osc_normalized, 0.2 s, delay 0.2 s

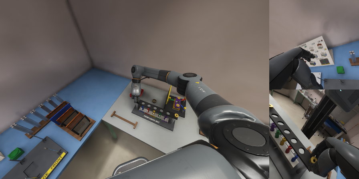R 519 -169 146, -6 1 -100, -91 42 5, 16, tips 17 29 123, 25 62 125, 6 62 125, -13 41 58. L 348 602 357, 0 0 -100, -23 -97 0, 96, tips 17 13 122, 29 -106 123, 6 -107 125, -18 -107 121. Base. Head -17 48. Camera 126 -24 721, 64 -20 -74, -30 -95 0

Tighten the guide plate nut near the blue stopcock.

[-0.003, 0.000, 0.000, -0.010, 0.005, -0.690, 0.97, 0.001, 0.011, -0.006, 0.000, -0.007, 0.000, 0.000, -0.008, 0.001, 0.000, 0.000, 0.000, 0.000, 0.000, 0.000, 0.000, 0.000, 0.000, -1.00, 0.000, 0.000, 0.000, 0.000, 0.000, 0.000, 0.000, 0.000, 0.000, 0.000, 0.000, 0.000, 0.000, 0.000, 0.002, 0.000, 0.000]
